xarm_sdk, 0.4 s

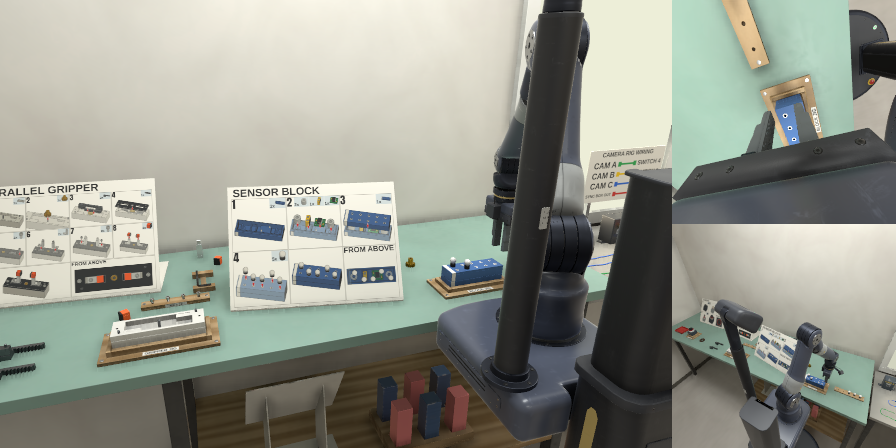R 384 -127 103, -1 1 -100, -100 -1 1, 30. Base. Camera -606 602 586, 90 -26 -35, -27 -96 -1
arm.set_servo_cartesian([383.7, -127.1, 103.5, 179.5, 0.5, -89.5])
arm.set_gripper_position(232)
base.move(0.0, 0.0, 0.0)

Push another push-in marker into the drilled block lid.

arm.set_servo_cartesian([400.7, -222.8, 103.5, 179.6, 0.2, -89.5])
base.move(0.0, -0.1, 0.0)
